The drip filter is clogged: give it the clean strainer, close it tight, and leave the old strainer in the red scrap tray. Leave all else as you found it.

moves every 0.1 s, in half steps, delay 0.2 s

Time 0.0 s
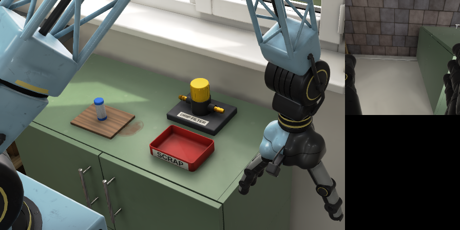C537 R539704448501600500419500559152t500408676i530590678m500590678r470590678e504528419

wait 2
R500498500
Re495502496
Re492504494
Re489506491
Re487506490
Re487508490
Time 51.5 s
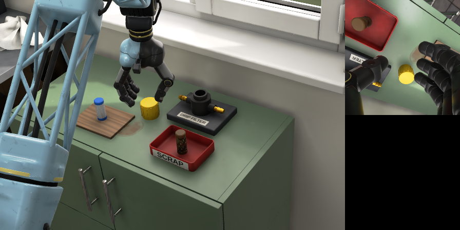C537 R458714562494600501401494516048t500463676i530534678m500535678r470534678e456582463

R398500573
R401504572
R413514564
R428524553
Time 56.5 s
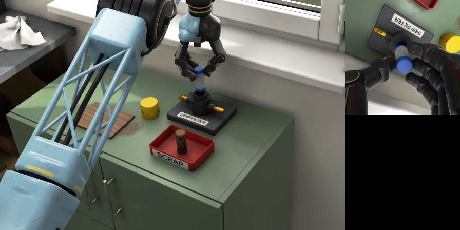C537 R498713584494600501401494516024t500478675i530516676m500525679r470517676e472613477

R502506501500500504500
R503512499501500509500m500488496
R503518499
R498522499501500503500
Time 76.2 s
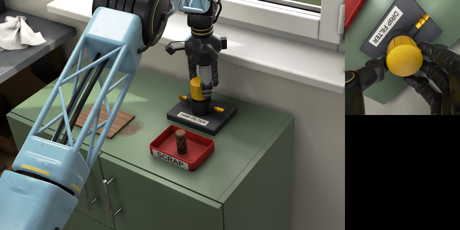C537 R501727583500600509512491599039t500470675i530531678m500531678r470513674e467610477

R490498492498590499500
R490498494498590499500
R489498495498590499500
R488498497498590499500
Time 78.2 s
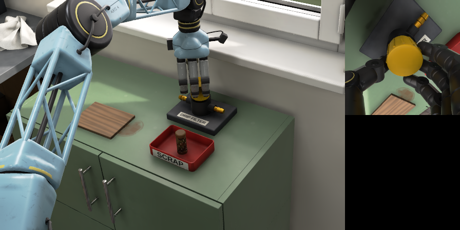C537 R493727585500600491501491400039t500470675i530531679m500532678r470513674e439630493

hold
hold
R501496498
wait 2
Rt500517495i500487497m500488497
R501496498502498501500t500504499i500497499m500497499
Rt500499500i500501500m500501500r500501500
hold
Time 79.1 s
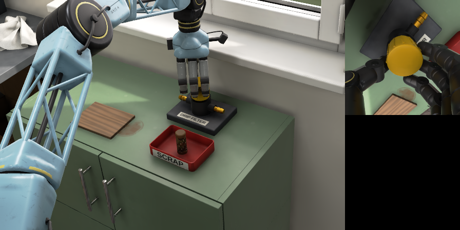C537 R493727585500600491500491400039t500470675i530531679m500532678r470513674e439630493

Rt500500499i500501500m500501500r500502500
Ri500501500m500501500r500502500
Rt500497500i500504500m500504500r500504501
R500498500500498500500t500493500i500507499m500507499r500513502
R501498498500482500500t500489500m500507499r500520503
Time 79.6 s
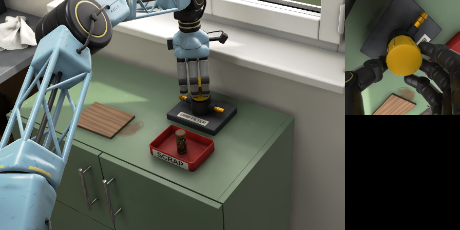C537 R493727584500600492501492400044t500467675i530533679m500534679r470515674e439629492

R500500494500464500500t500493500i500503500m500504500r500518503
R499500491500442500500t500497500m500500501r500512502e501474492
R500500489500424500500m500498500r500506501
R503500488500416500500m500498500
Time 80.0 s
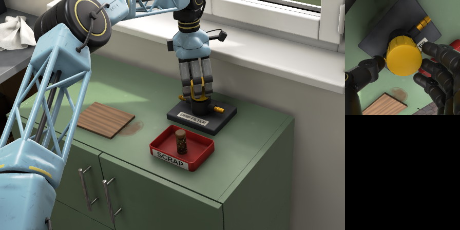C537 R494727584502600492519492402059t500458675i530539678m500541678r470534677e438627492

R505500489500416500500
R504498491500416500500
R506498492500414500500
R508498492500414500500
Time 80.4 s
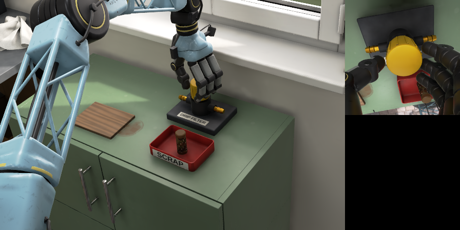C537 R494727582506600494573492432058t500458675i530539679m500539678r470538678e439620490

R509500493500414500500r500501501
R511500494503412499500
R510500498506410496500t500501500r500501500
R510498498508410492500
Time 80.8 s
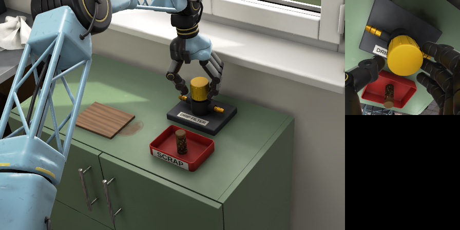C537 R496727580509600499599491489057t500458675i530539679m500539678r470539678e442614486

R509500499509412489500
R511500500511412485500
R510500502507410483500
R509498504503408482500
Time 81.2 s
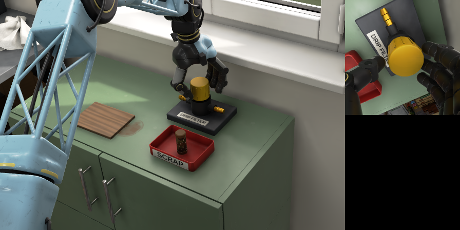C537 R499727581513598514579482559057t500459675i530539679m500539678r470539678e448602479

R505498509498408484500
R505498509494408489500
R506498511491408490500
R504498510492408488500
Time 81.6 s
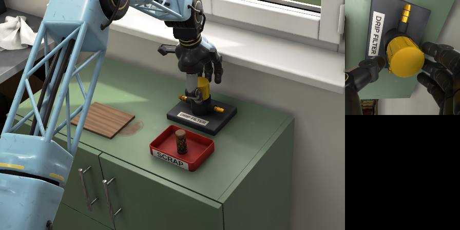C537 R500727582513597521529476593057t500459675i530539679m500539678r470539678e455599476

R499498513492408488500
R497498512489408489500
R497500512488410493500
R495500511486412496500
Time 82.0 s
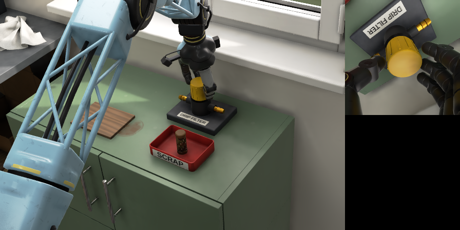C537 R500726585506598521453485587057t500459675i530539679m500539678r470539678e469603473

R495500511485416500500
R494502510482418501500
R492504510483418504500
R491504507484416506500
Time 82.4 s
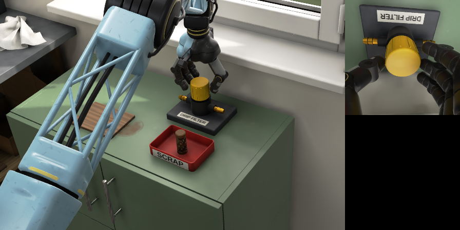C537 R499726587498599510410493543057t500459675i530539679m500539678r470539678e477615475

R494502504489426506500
R493502501494442504500
R493500501497464501500
R498500499500484500500
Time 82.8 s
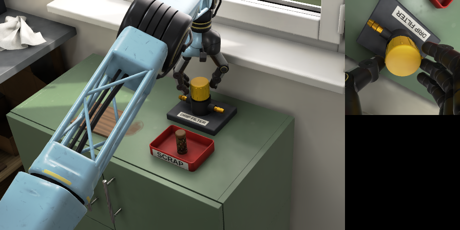C537 R497727588492600500400492496057t500459675i530539679m500539678r470539678e479626479

R498502499
hold
hold
R500500500
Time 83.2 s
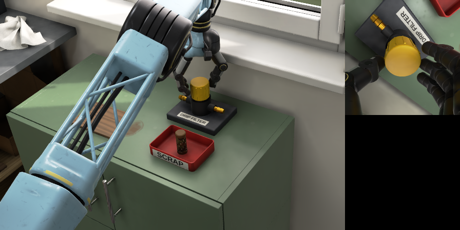C537 R497727588492600499402492484057t500459675i530539679m500539678r470539678e479628479

hold
R500500500
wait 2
R500500500
hold
Rt500501500i500497499m500498500r500498500
R500500500500502500500t500505500i500494499m500495500r500495500
Rt500508500i500491500m500491500r500492500
R500500500500502500500t500511500i500489500m500489500r500490500
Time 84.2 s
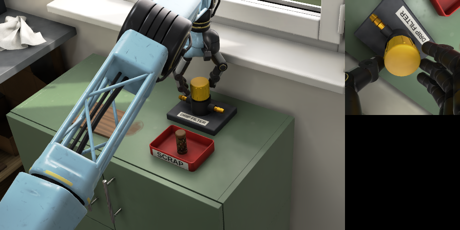C537 R496727588492600499402492484055t500459675i530538678m500538678r470538678e478628480

Rt500507500i500489500m500489500r500489500
Rt500498500i500497500m500493500r500488500
Rt500502499i500499499m500498499r500501500
Rt500513497i500494498m500495498r500499499
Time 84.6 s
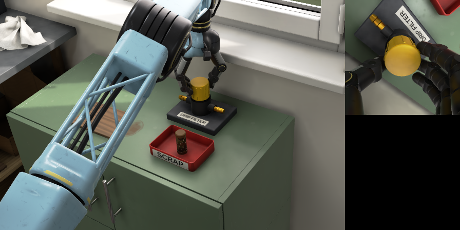C537 R497727588492600499401492486042t500465676i530530679m500529679r470528678e478628480

Rt500525493i500489497m500490497r500495497
Rt500531489i500485495m500485495r500489495
Rt500528490m500484495r500491497
Rt500528490i500483495m500482495r500494499
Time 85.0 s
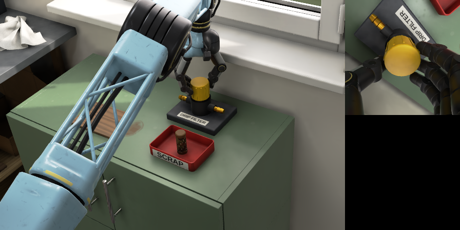C537 R497727588492600499401492486040t500466676i530530678m500529678r470524677e478628480

R499498497500502500500
R501498498500518500500r500499500
R503498497500536500500
R504498495500560500500
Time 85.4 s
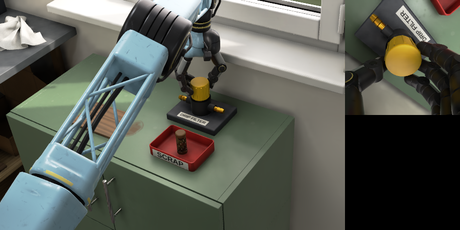C537 R497727588492600499401492486039t500467675i530530678m500529678r470514674e479629480

R507500494498580499500
R508500492498590499500
R506500490498592499500
R503500488501592498500
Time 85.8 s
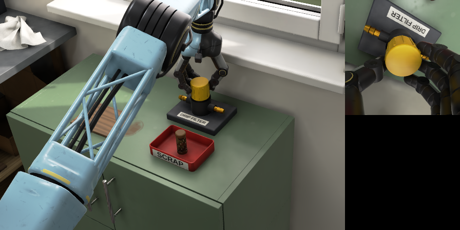C537 R498727588492600502404492526039t500467675i530530678m500529678r470514674e478625479

R501500487501590498500
R499500487498590499500
R497500486498590499500
R495500485498592499500
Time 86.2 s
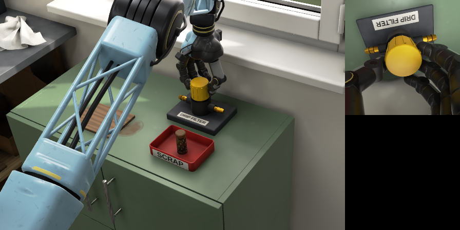C537 R501727586495600507441491580039t500468675i530530678m500530679r470514674e475618477

R494500484498592499500
R491500485498590499500
R488500488498590499500
R487498490498590499500
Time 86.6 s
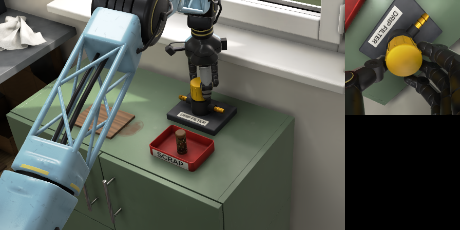C537 R501727583501600509512491599039t500468675i530531678m500530679r470514674e467610478

R484498491498590499500t500525491i500481495m500480494
R483498493498590499500
R483498495498590499500
R482498497497590501500
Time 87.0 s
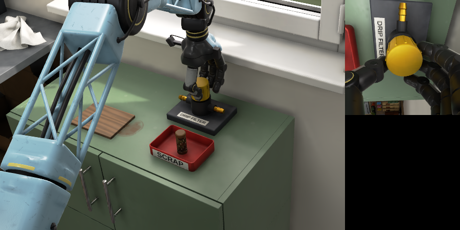C537 R500728581505600507564491576039t500469675i530531678m500531679r470514674e459608479

R483498499497590501500
R482498501498590499500
R483498504498590499500
R485500505499590502500
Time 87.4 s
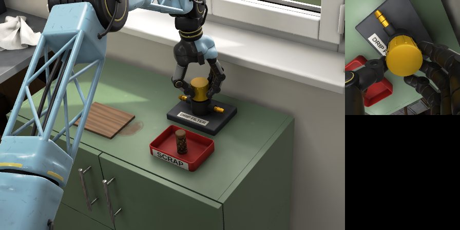C537 R497728580508600501599492512039t500469675i530531678m500531679r470514674e448611484

R486498507499590502500
R486498507500590500500
R487498510500590500500
R489498511500590500500
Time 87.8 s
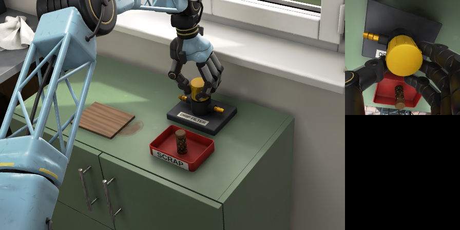C537 R495728581507600496589492455039t500469675i530531678m500531679r470514674e444615487

R493498512500588500500e486542518
R495498511500588500500e474552522
R496498509502576501500e477542519
R497498507502556501500e492526510
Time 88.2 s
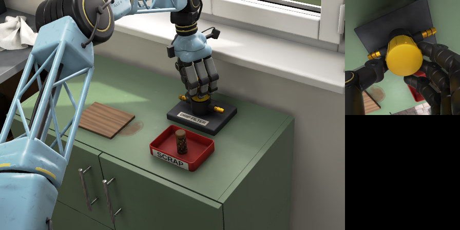C537 R493728583504600492542491410039t500469675i530531678m500531679r470514674e440623490

R498498504502532501500
R497498501500512500500
hold
hold
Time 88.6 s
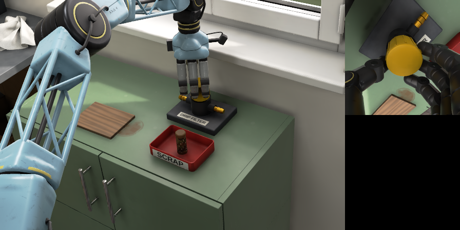C537 R493728584500600492500492400039t500469675i530531678m500531679r470514674e438630493

Rt500517495i500487497m500486496
R498498499502496501500t500504499i500497499m500497499
Rt500499500i500501500m500501500
Rr500501500
Rr500502500
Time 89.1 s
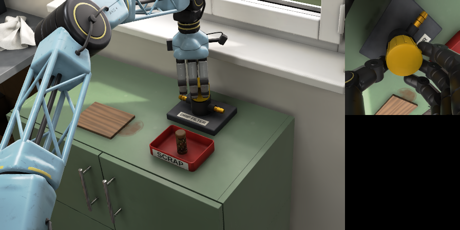C537 R493728584500600492500492400040t500468676i530532678m500531679r470514674e438630493

Rt500499500i500501500m500501500r500502500
Rt500497500i500503500m500504500r500504501
R498498499500496500500t500492499i500507499m500507499r500513502
R499500497500482500500t500492500i500508499r500520503
R502500494500464500500t500495501i500504500r500518503
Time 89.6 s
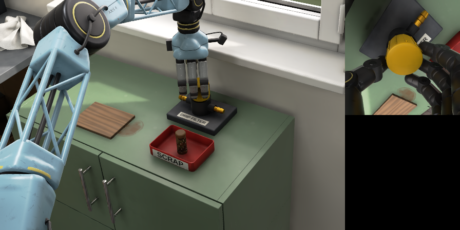C537 R493728584500600492501492400045t500466676i530535679m500533679r470516674e438629493

R504500491500442500500t500498500i500500501e510472491
R503498488500424500500i500498500r500505501e511462489
R505498489500416500500r500503500
R506500490500414500500
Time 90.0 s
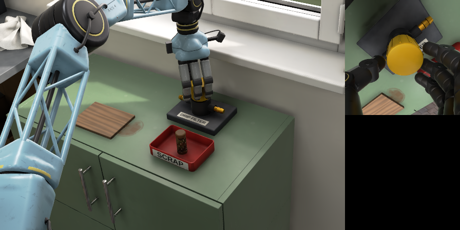C537 R493728583502600492526492404057t500459676i530541678m500539678r470536678e438626492

R508500490500414500500
R510498491500414500500
R509498493500414500500
R510500496499414502500
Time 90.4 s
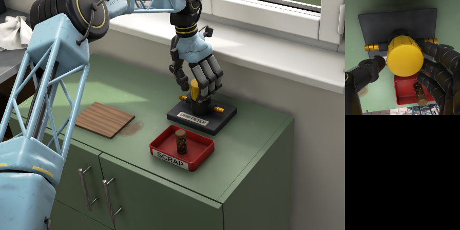C537 R494728581507600495578492438057t500459675i530539678m500539678r470539678e439619489

R511500494502414501500
R512498496506412496500
R510498496508412490500
R509500499510412487500
